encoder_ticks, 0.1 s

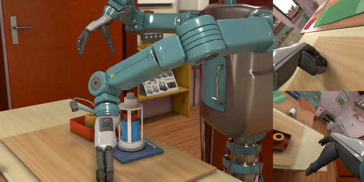R joints 96 44 -63 116 62 -98 63, 526 -182 260, 0 0 -100, 100 0 0, 96, tips 15 -12 123, 21 106 124, 4 106 125. L joints 104 31 -122 78 73 -87 137, 574 332 31, 0 0 -100, -7 -100 0, 33, tips 14 -22 124, 22 -71 125, 4 -70 125. Torso joints 252. Base. Camera 670 1128 447, -21 -94 -25, -98 22 -1
3135,2549,1329,3363,2757,933,2760,96,15,-12,123,21,106,124,4,106,125,3234,2405,656,2940,2876,1054,3607,33,14,-22,124,22,-71,125,4,-70,125,252,0,0,2048

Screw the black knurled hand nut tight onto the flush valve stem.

3135,2549,1329,3363,2757,933,2760,96,15,-12,123,21,106,124,4,106,125,3239,2408,658,2945,2877,1050,3606,18,19,-60,109,20,-44,116,5,-57,121,252,0,0,2048
